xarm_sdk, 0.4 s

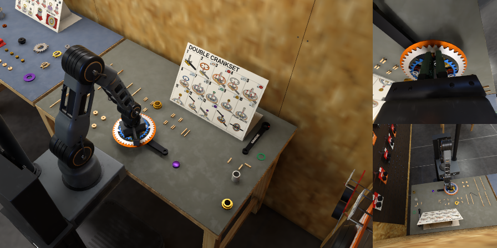R 329 -23 75, 0 -1 -100, -87 49 -1, 8. Base. Camera -278 -723 1273, 51 36 -78, 58 -82 0
arm.set_servo_cartesian([328.5, -23.0, 74.8, -179.6, -0.2, -119.2])
arm.set_gripper_position(76)
base.move(0.0, 0.0, 0.0)

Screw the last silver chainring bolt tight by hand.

arm.set_servo_cartesian([322.2, -14.9, 74.7, -179.6, 0.3, -162.2])
arm.set_gripper_position(0)
base.move(-0.2, 0.0, 0.0)
